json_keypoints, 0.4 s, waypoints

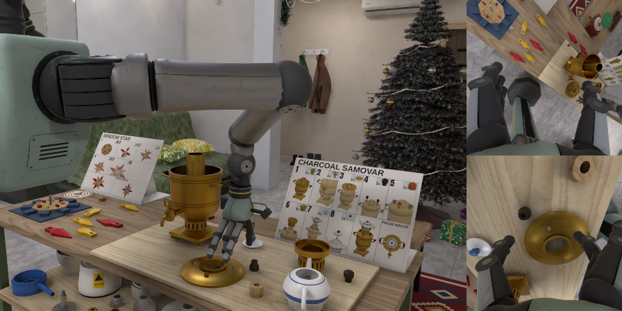R 487 -266 88, -1 1 -100, -100 -4 1, 101, tips 0 -61 146, 23 102 129, 0 58 147, -23 102 129. L 357 346 530, 43 -6 -90, 52 -80 30, 126, tips 0 76 145, 23 -74 147, 0 -74 147, -23 -74 147. Base. Camera -381 -818 536, 82 54 -19, 55 -83 1
{"right": {"points": [487.5, -266.9, 207.8, 547.0, -263.5, 87.4, 426.4, -267.8, 88.2], "thumb": [0.0, -60.9, 145.6], "index": [23.0, 102.4, 129.2], "middle": [0.0, 57.5, 147.0], "ring": [-23.0, 102.3, 128.9]}, "left": {"points": [305.9, 354.0, 638.2, 395.3, 288.0, 552.3, 319.5, 404.7, 507.9], "thumb": [0.0, 75.8, 144.9], "index": [23.0, -74.1, 146.5], "middle": [0.0, -74.1, 146.5], "ring": [-23.0, -74.1, 146.5]}, "base": [0.0, 0.0, 0.000]}

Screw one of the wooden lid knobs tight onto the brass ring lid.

{"right": {"points": [507.0, -290.2, 212.6, 543.3, -258.3, 92.9, 455.3, -294.3, 94.4], "thumb": [0.0, -50.9, 145.6], "index": [23.0, 102.8, 128.7], "middle": [0.0, 39.7, 146.8], "ring": [-23.0, 102.4, 128.8]}, "left": {"points": [305.8, 353.7, 638.3, 395.2, 287.7, 552.4, 319.5, 404.5, 508.0]}, "base": [-0.2, -0.2, 0.000]}
